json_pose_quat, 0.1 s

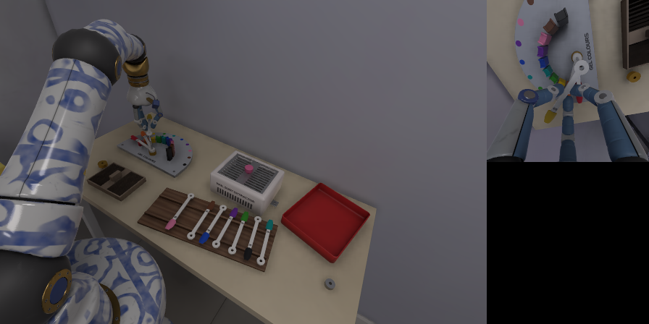R 444 474 855, 1 0 -100, -87 48 -1, 11, tips 0 -15 147, 11 6 146, -11 7 146. Base. Camera 150 -260 1323, 57 52 -64, 72 -69 9
{"arm": {"position": [0.444, 0.474, 0.855], "rotation": [0.004, -0.508, 0.861, -0.005], "gripper": 0.011, "thumb": [0.000, -0.015, 0.147], "index": [0.011, 0.006, 0.146], "middle": [-0.011, 0.007, 0.146]}, "base": [0.000, 0.000, 0.000]}

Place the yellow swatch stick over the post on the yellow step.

{"arm": {"position": [0.445, 0.473, 0.853], "rotation": [0.008, -0.502, 0.865, -0.007], "gripper": 0.000, "thumb": [0.000, -0.011, 0.145], "index": [0.009, 0.003, 0.145], "middle": [-0.010, 0.004, 0.145]}}
